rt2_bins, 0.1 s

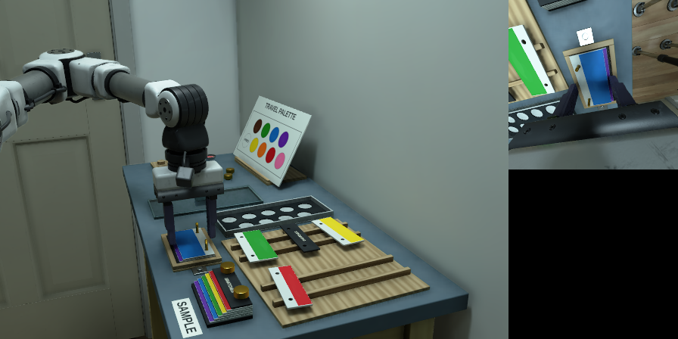R 564 35 34, 0 0 -100, -100 -5 0, 59. Base. Camera 460 -749 407, 26 91 -31, 96 -28 -2

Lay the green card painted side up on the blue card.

0 134 125 135 128 128 127 118 128 128 128
